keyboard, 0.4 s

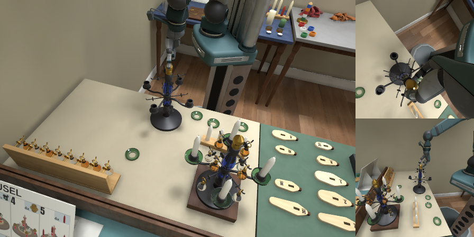R 4 488 719, -6 80 -60, 8 60 79, 16, tips 15 26 124, 15 68 125, 6 44 63. Base. Camera 785, 6 73 68, 100 -8 0

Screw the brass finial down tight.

> a2 s2 q47 z5 thumb 0 -4 0 index 0 3 0 middle 0 0 2
